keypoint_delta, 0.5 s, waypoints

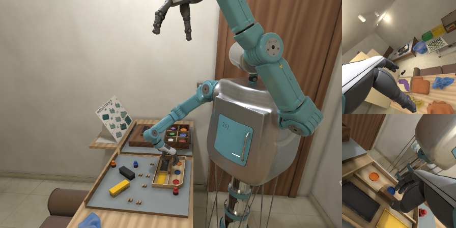R -13 756 1034, 0 100 0, 99 0 -13, 30, tips 15 24 124, 24 69 126, 7 69 125. L 7 19 664, -17 98 -10, 83 20 52, 96, tips 15 12 123, 21 -106 124, 4 -106 125. Base. Camera 847, 0 39 92, 100 1 0

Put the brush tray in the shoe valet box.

R503531501513499498483499501t500506500i500490499m500490500 L499500499502499502502501502 B500500499
